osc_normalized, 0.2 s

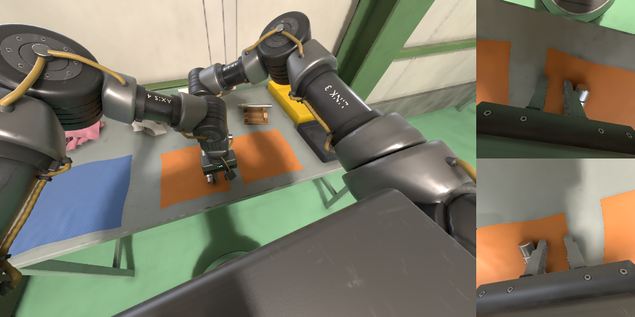R 583 -100 13, 0 0 -100, -10 -100 0, 30. L 431 -85 13, 0 0 -100, 9 100 0, 26. Base. Head -22 52. Camera 119 -28 523, 58 -23 -79, -37 -93 0

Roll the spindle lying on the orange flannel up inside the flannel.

[-0.001, 0.009, 0.000, 0.005, 0.011, 0.000, 0.56, 0.001, 0.010, -0.003, -0.005, -0.009, 0.000, 0.61, 0.000, 0.000, 0.000, 0.000, 0.000]
